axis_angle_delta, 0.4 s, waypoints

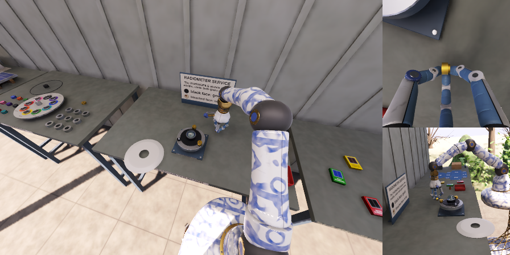R 591 166 46, -1 -1 -100, 98 -21 -1, 8, tips 0 -16 146, 13 7 147, -4 2 145. Base. Head 17 48. Camera 16 173 672, 64 19 -74, 29 -96 0

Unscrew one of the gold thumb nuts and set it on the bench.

position: 0.0 0.0 -2.7; rotation: 0.01 -0.05 -1.00 4.1; gripper: 0.0; thumb: 0.1 0.9 -0.4; index: -1.0 -1.0 -0.7; middle: 0.2 -0.2 -0.1
base: 0.0 0.0 0.0
head: -0.1 0.0
